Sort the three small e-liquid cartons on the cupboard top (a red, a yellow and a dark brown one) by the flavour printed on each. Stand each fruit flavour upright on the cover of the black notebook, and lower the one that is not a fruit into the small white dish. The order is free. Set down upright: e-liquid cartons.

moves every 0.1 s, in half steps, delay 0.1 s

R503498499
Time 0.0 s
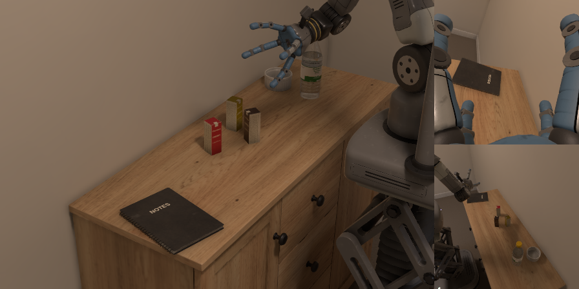C530 R527664640423519439446532578126t500427623i572500623m500572623r428500623e593598641

R503502499
R503512499e500514500
R502526501e501530498
R502542501e500544500
R503548499e498548503
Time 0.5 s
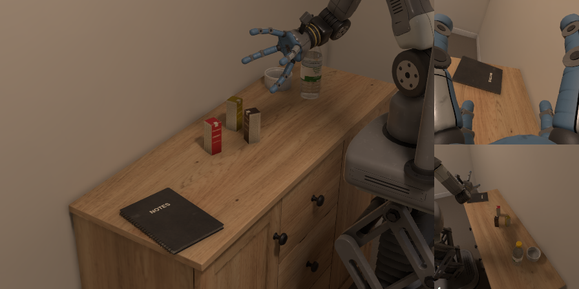C530 R527671640423519439446532578126t500427623i572500623m500572623r428500623e592603642

R503546499e498546503
R502540501e500542500
R502538501e500542500
R503538499e500540500
R503538499e500540500
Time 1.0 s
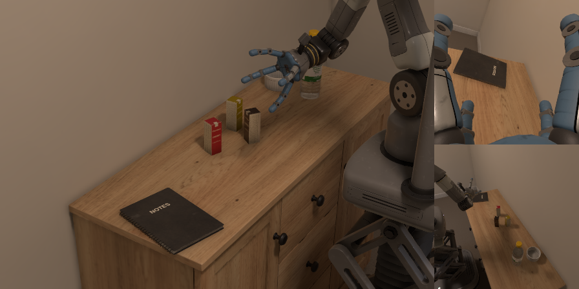C530 R527683640423519439446532578126t500427623i572500623m500572623r428500623e592615642

R503536499e501538498
R503534499e501538498
R503534499e501538498
R503536499e500540500
R502532501e502538497
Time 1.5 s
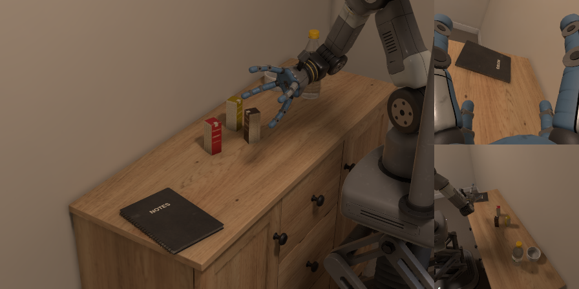C530 R527693640423519439446532578126t500427623i572500623m500572623r428500623e592624642

R500522500e505532491
hold
R503500499
hold
hold
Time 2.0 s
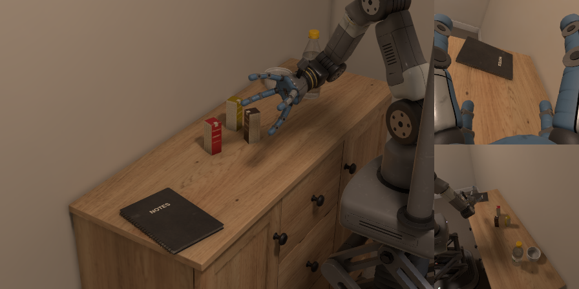C530 R527696640423519439446531578126t500427623i572500623m500572623r428500623e593630641

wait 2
Ri504500498r496500498
Ri512500494r488500494
Ri512500494r488500494
Ri518500489r482500489
Ri515500489r485500489
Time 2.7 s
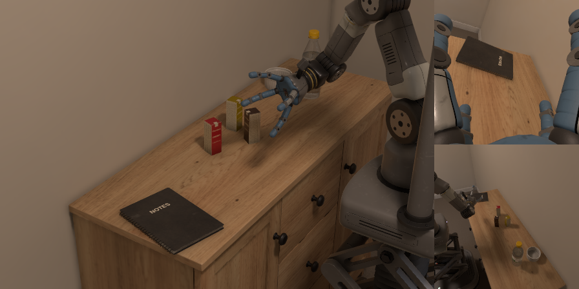C530 R527697640423519439446532578126t500427623i581500619m500572623r419500619e593630641

Ri510500492r490500492
Ri506500495r494500495
hold
Rt500505500m500494500
R500502504502506492500t500512500m500488500
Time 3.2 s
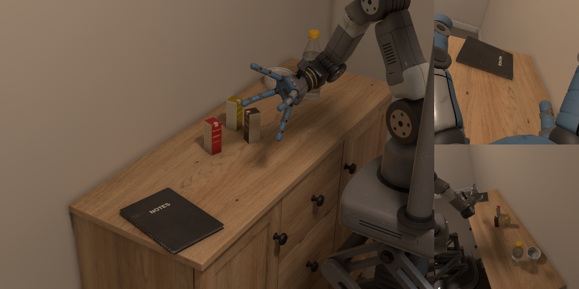C530 R527697640423519439446532578126t500428623i597500608m500571623r403500608e593630641

R499508509506512483500t500512500m500489500
R498512511507516476500t500510499m500490499
R499516513507518474500t500507500m500490500
R498518515508520472500t500505500m500489500
R497518517508522472500t500505500m500488500
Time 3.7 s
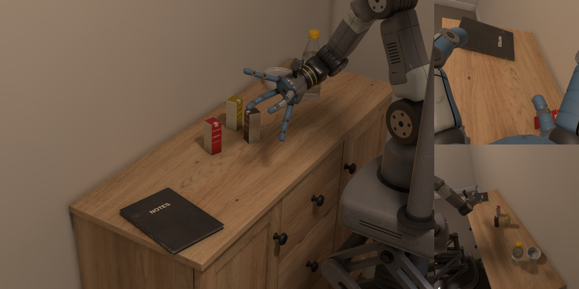C530 R526701643421539452465536587096t500444623i597500608m500554623r403500608e596626635

R498518518508524472500t500506500m500489500
R498520518508526472500t500507500m500489500
R497520520507526474500t500508500m500495500
R497518520506528475500t500508500m500495500
R498518522507530476500t500508500m500496500
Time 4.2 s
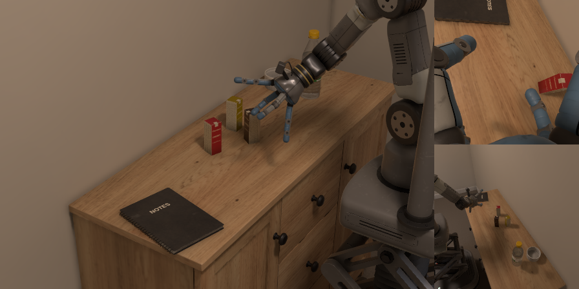C530 R525708649425561474496535594074t500454623i597500608m500542623r403500608e599623627

R500518523508530479500t500505500
R500518523507532481500t500507499i499500501m500487498r501500501
R500518523507534481500t500504500m500499500
R499518525509534482500t500510498m500487497
R499516525509534485500t500501500m500505500
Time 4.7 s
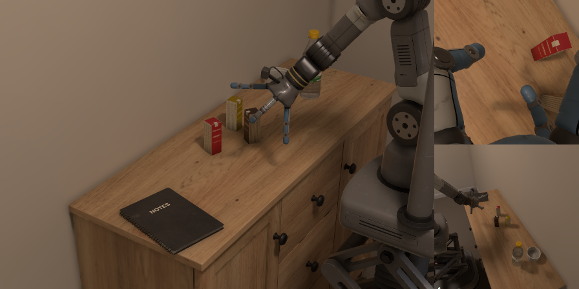C530 R525713655433574498527527592058t500462623i596500609m500534623r404500609e599622624

R499514525508534486500t500499500
R499514525509536489500t500496501i500500499m500507501r500500499
R498514527511536490500
R499514528511536493500i501500499r499500499
R499512528513534494500i503500497r497500497
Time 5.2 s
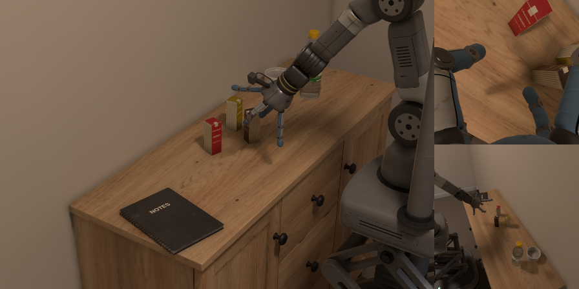C530 R524718663446580525558514580061t500462623i594500611m500537623r406500611e596623622

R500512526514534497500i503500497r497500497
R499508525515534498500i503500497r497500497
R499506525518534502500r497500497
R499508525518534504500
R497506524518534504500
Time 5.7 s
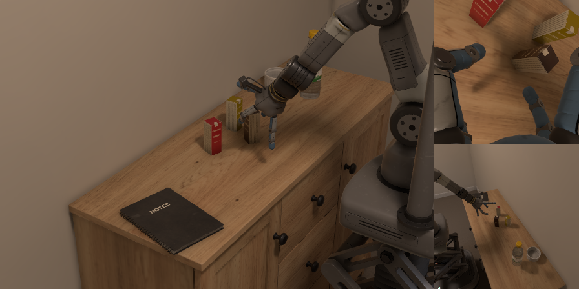C530 R524721672460574554583503556061t500462623i594500611m500537623r406500611e587626623

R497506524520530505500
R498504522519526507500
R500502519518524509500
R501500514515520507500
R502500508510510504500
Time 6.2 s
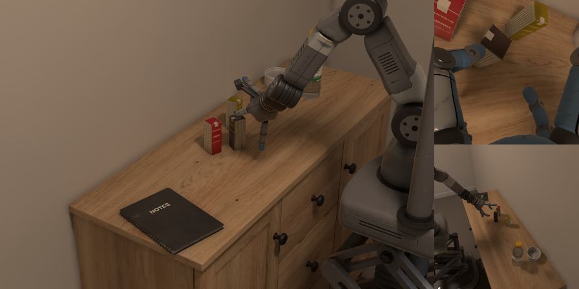C530 R523722678472562574594500535061t500462623i594500611m500537623r406500611e577631623

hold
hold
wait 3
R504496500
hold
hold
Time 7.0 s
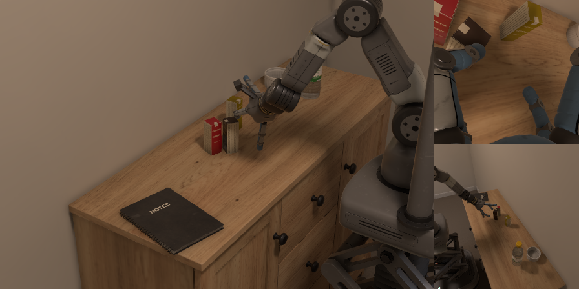C530 R523722678472560575594500534061t500462623i594500611m500537623r406500611e577631623

hold
R502484501
R503472502
R503476511494496494500
R501490522490490489500
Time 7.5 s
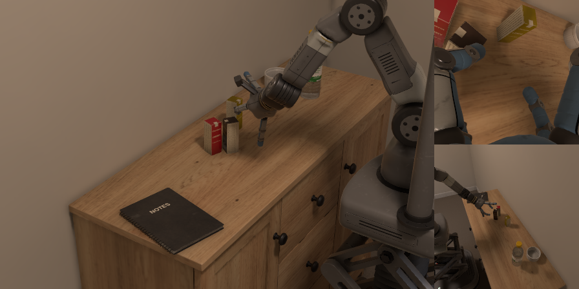C530 R523719678473561574594500535061t500462623i594500611m500537623r406500611e579630622

R500498531486486489500
R500504535484482488500
R499506537485480491500
R499506537487478494500
R499506537490476496500
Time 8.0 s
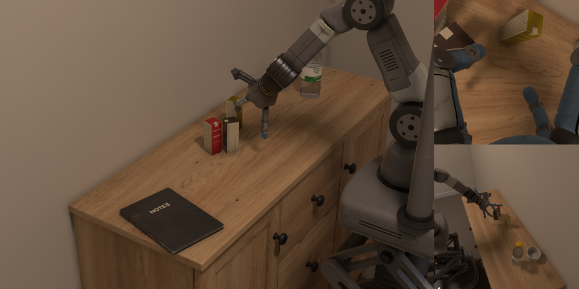C530 R522720686469573561587496549061t500462623i594500611m500537623r406500611e582629627

R499506537490474496500
R499504537494472499500
R496504537496472502500
R498504538498472503500
R498502541501470506500
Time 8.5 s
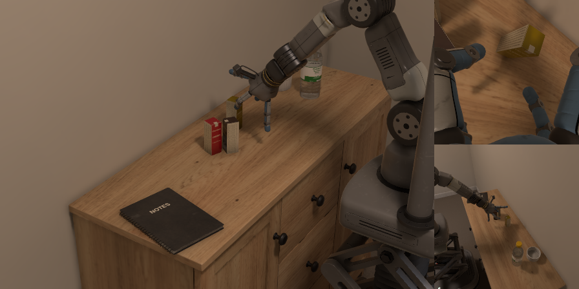C530 R521722696457577547573499569061t500462623i594500611m500537623r406500611e584631635

R499502539505472508500
R499500537505474510500
R499498532508478510500
R501498524507484507500
R503498514504492505500
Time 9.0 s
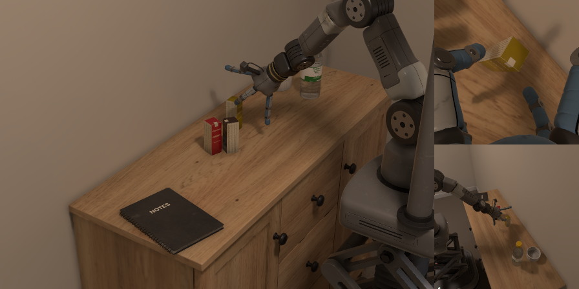C530 R520723706441571537553500585061t500462623i594500611m500537623r406500611e585635645

hold
R502496501502500501500
hold
hold
hold
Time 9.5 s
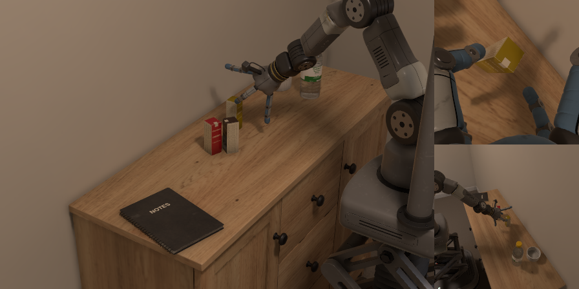C530 R520723707440570537552500585061t500462623i594500611m500537623r406500611e585636646

hold
hold
R502496497
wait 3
R494508506500498500500
R487518510t500505500i502500498m500495500r498500498
R478526512
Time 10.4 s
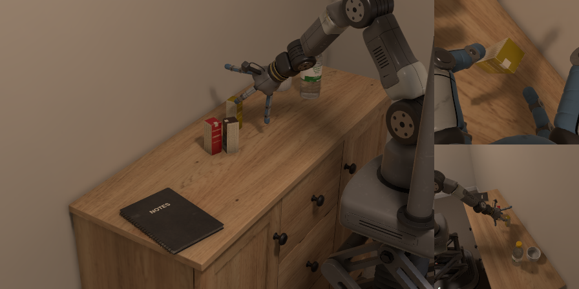C530 R519724707439570537552500585061t500462623i594500611m500537623r406500611e585636646

R474528515t500505500
R478526512t500505500m500495500
R485518509t500505500m500496500
Rt500505500i503500497m500496500
R499500502t500505500m500496500
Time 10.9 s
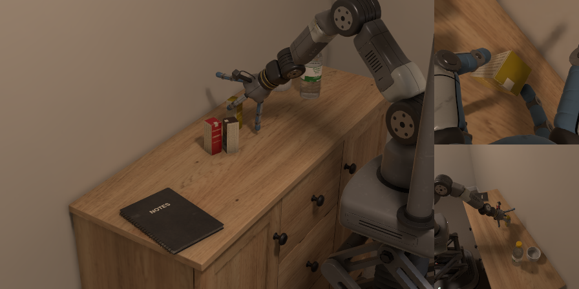C530 R513731710439571537552500586047t500470623i593500611m500531623r407500611e579643651

Rt500505500m500496500
R503498499t500505500m500496500
Rt500505500m500496500
Rt500505500m500496500
Rt500505500m500496500
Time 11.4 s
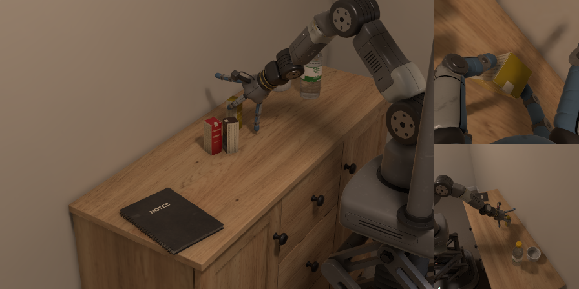C530 R513732710439570537552500586034t500477623i593500612m500525623r407500611e579643651

Rt500501500m500499500
Rt500503498i503500498m500494498r498500498
Rt500506497i499500500m500489496r501500500
R502496501t500507497i496500503r504500503
R503482499499500502500t500507497i495500504r505500504
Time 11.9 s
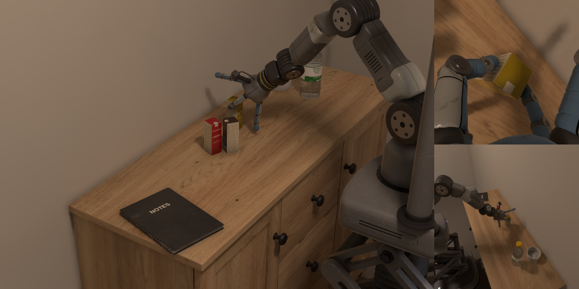C530 R513732710439570537552500586030t500480623i593500612m500523623r409500613e579643651

R501462498i495500504r504500503
R500442496500496500500i494500504
R499426490500492500500i494500504r502500501
R499414476500488500500i494500504
R496408460498484499500i494500503r501500501
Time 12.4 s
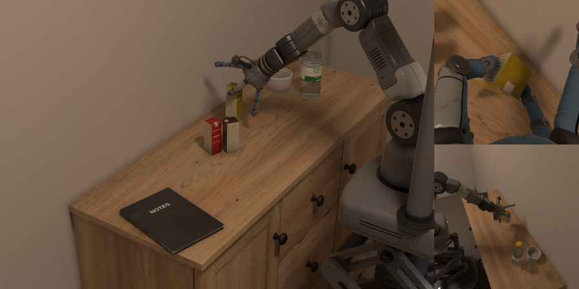C530 R512718709437570534548500588029t500480623i585500617m500523623r415500617e583638647

R488420439498482499500r503500502
R483438421500480500500
R478462409500478500500i496500502m500490496r501500501
R478480402500478500500
R477494399500476500500
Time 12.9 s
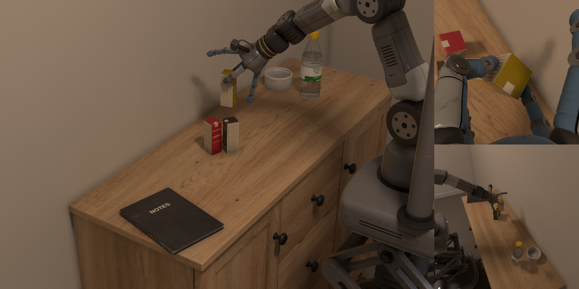C530 R507702689433570522532500595029t500480623i578500620m500523623r417500619e589629635

R476502398499474502500i498500501r499500499
R476506398499472502500
R475506400500472500500
R476506398500472500500r502500501
R477506399500472500500
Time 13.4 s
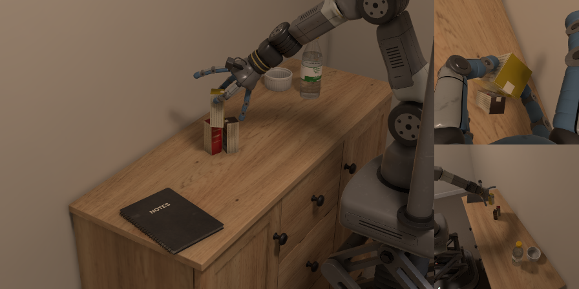C530 R500703661429570506508500600029t500480623i576500622m500523623r416500618e589626627

R476504401499472502500i499500500r504500502
R476504401497472501500
R477506399498472499500
R476506398500474500500r503500501
R475506400499474502500
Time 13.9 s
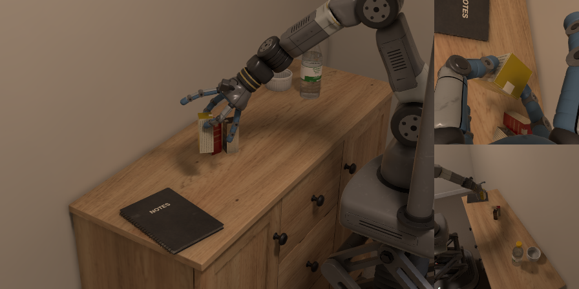C530 R493705633430571487482500598029t500480623i575500622m500523623r420500620e586626621

R476506401499474502500r503500501
R476506401500476500500
R476508401500478500500
R476516401499480502500
R478526406499482502500
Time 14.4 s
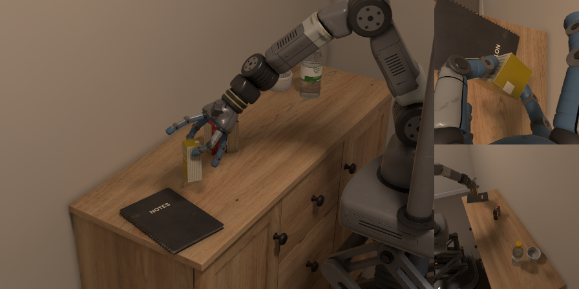C530 R485708606435570473461500592029t500480623i575500622m500523623r424500621e580628616

R482538419499484502500
R487546438500486500500
R493542463500490500500
R496534483499494502500
R500518496
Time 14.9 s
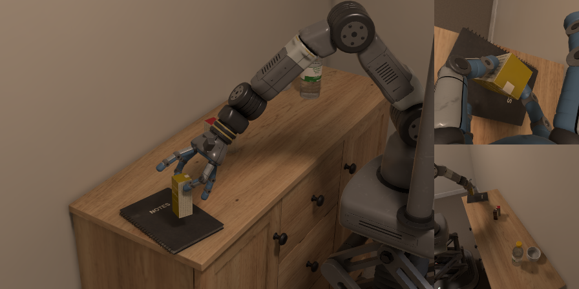C530 R481720588438570465450500587029t500480623i575500622m500523623r424500621e570635610

hold
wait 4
R503496502
hold
hold
hold
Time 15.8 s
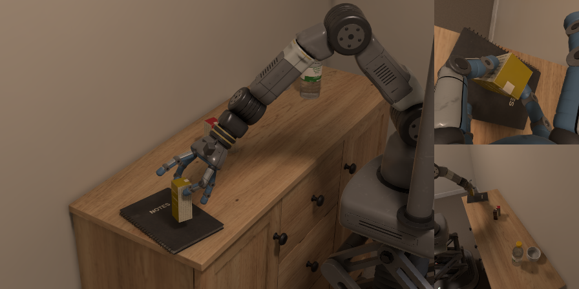C530 R481721588438570464450500586029t500480623i575500622m500523623r424500621e568636610

R502506501
R500514500501500498500
R500520500
R503522499
R503518499
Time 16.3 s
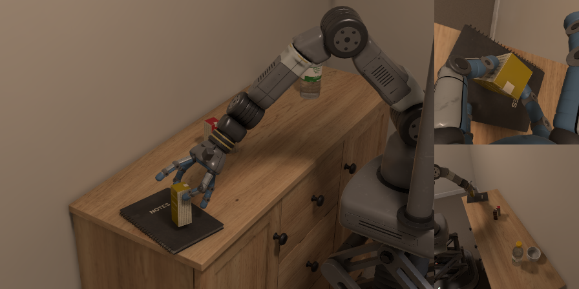C530 R481725588439571464450500586029t500480623i575500622m500523623r424500621e566637610

R503512499t500505498m500492497r501500500
R502506501t500502499m500497499
R503502502t500499500m500501500r499500500
Rt500497500m500503500r499500500
Rt500495500m500505500
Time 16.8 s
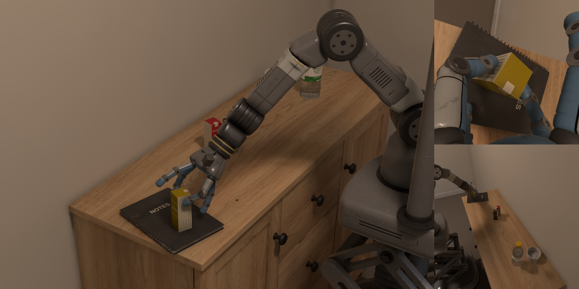C530 R481728588439571464450500586032t500479623i575500622m500524623r424500621e565639610

R503498499t500482500i510500495m500516500r491500495
Rt500485500i514500492m500512500r488500493
Rr489500493
Rt500497500i511500493r490500493
R503496502i508500495r492500494
